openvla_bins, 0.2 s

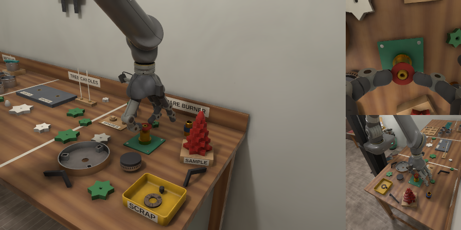R -88 34 786, -4 89 45, 62 -33 71, 32, tips 0 -30 158, 30 100 173, 0 26 160, -30 104 173. Camera 1239, 5 -90 -43

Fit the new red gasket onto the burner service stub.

128 135 131 128 128 128 29 128 128 128 128 128 128 128 128 128 128 128 128
